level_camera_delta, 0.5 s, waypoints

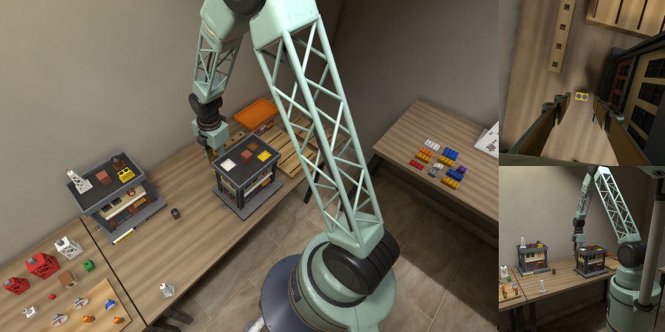R -140 866 659, 1 100 -1, 77 -1 -64, 60. Base. Camera 930, 1 80 60, 100 -1 0

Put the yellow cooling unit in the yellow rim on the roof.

R501552500501502500500 B500500500
